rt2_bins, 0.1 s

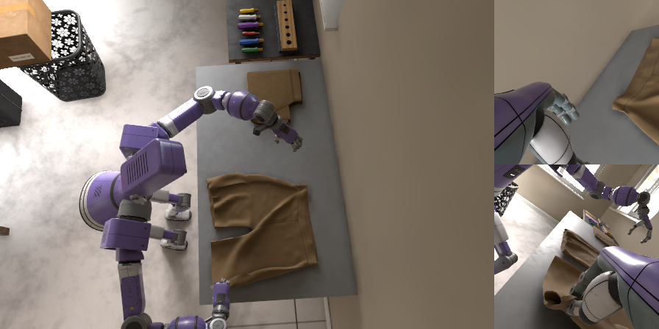R 421 -336 81, -1 26 -97, -5 96 26, 0, tips 15 38 124, 22 50 126, 4 48 125, -12 46 122. L 657 267 192, 7 -3 -100, -92 37 -7, 69, tips 15 -5 125, 21 -89 126, 4 -89 125, -13 -89 122. Base. Camera 561 -323 1627, -4 32 -95, 100 8 -2

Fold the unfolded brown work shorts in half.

0 128 129 130 136 128 128 255 128 128 128 128 128 128 128 128 128 128 128 128 128 128 128 128 128 128 73 128 128 128 128 128 128 128 128 128 128 128 128 128 128 128
